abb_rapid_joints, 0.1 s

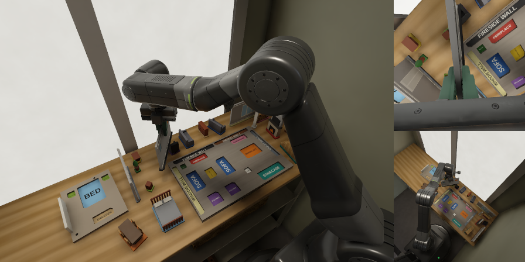R joints -25 48 55 0 77 63, 654 211 196, 0 0 -100, -61 -79 0, 8. Torso joints 445. Base. Camera 130 400 731, 60 -38 -70, -55 -84 -2
MoveAbsJ [-25.4,48.1,54.9,0.2,76.9,63.1], vmax, fine, tool0;
g_MoveTo 7.7;
Set_torso [444.6];
Set_base [0.0,0.0,0.0];

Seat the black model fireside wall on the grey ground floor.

MoveAbsJ [-22.6,45.9,59.6,0.1,74.4,77.9], vmax, fine, tool0;
g_MoveTo 0.3;
Set_base [0.0,0.1,0.0];
